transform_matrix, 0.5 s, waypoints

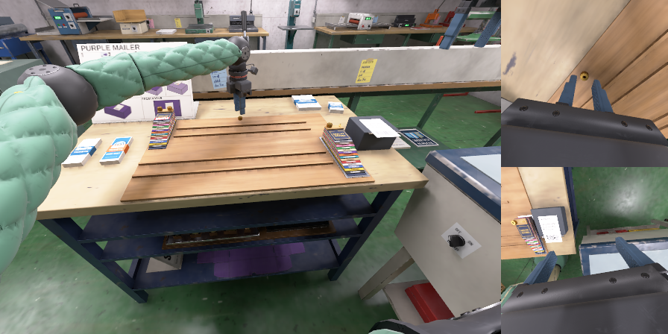R 599 -718 308, 0 0 -100, 0 -100 0, 110. L 895 -164 53, 0 0 -100, -94 -33 0, 30. Camera 144 -27 399, 74 -18 -65, -24 -97 0
right matrix: 1.000 0.000 -0.002 0.599 0.000 -1.000 0.002 -0.718 -0.002 -0.002 -1.000 0.308; gripper: 0.110
left matrix: 0.328 -0.945 -0.002 0.895 -0.945 -0.328 -0.003 -0.164 0.003 0.003 -1.000 0.053; gripper: 0.030

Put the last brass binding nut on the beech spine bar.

right matrix: 1.000 0.000 -0.002 0.599 0.000 -1.000 0.003 -0.718 -0.002 -0.003 -1.000 0.308
left matrix: 0.331 -0.944 0.006 0.895 -0.944 -0.331 0.005 -0.165 -0.003 -0.007 -1.000 0.025
